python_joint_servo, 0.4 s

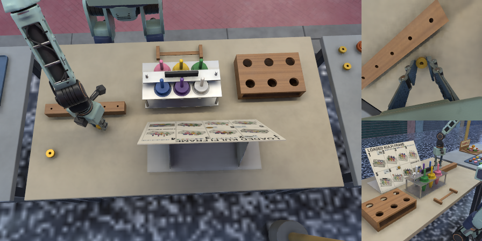R joints 31 54 29 99 -40 38 -136, 533 -80 27, 0 0 -100, 39 92 0, 29. Torso joints 405. Base. Camera 866 207 1022, -32 2 -95, 5 100 1
arm.servo_j([0.539, 0.946, 0.513, 1.723, -0.698, 0.665, -2.382])
arm.gripper.move(0.029)
torso.move(0.405)
base.move(0.000, 0.000, 0.000)

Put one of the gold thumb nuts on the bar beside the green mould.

arm.servo_j([0.552, 0.845, 0.571, 1.763, -0.656, 0.731, -2.397])
arm.gripper.move(0.020)
